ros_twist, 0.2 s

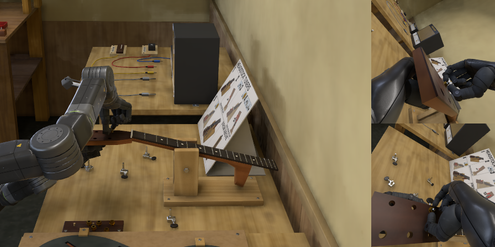R 549 36 193, 0 -1 -100, 56 83 -1, 6, tips 18 31 106, 18 62 108, 6 43 74, -10 41 65, -22 39 59. L 536 41 172, 95 -19 26, -19 -98 -1, 5, tips 16 -33 124, 16 -60 125, 7 -45 62, -10 -43 56, -22 -42 51. Base. Camera 295 -1468 865, 28 88 -39, 96 -30 2

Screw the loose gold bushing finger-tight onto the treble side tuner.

right_twist: {linear: {x: -0.001, y: 0.007, z: -0.001}, angular: {x: 0.00, y: 0.02, z: 1.85}}
right_gripper: {position: 0.007}
right_thumb: {thumb_x: 0.000, thumb_y: 0.000, thumb_z: 0.000}
right_index: {index_x: 0.000, index_y: 0.000, index_z: 0.000}
right_middle: {middle_x: 0.000, middle_y: 0.000, middle_z: 0.000}
right_ring: {ring_x: 0.000, ring_y: -0.005, ring_z: 0.004}
right_little: {little_x: 0.004, little_y: -0.002, little_z: 0.006}
left_twist: {linear: {x: 0.000, y: 0.000, z: 0.000}, angular: {x: 0.00, y: 0.00, z: 0.00}}
left_gripper: {position: 0.000}
left_thumb: {thumb_x: 0.000, thumb_y: 0.000, thumb_z: 0.000}
left_index: {index_x: 0.000, index_y: 0.000, index_z: 0.000}
left_middle: {middle_x: 0.000, middle_y: 0.000, middle_z: 0.000}
left_ring: {ring_x: 0.000, ring_y: 0.000, ring_z: 0.000}
left_little: {little_x: 0.000, little_y: 0.000, little_z: 0.000}
cmd_vel: {linear: {x: 0.000, y: 0.000}, angular: {z: 0.00}}
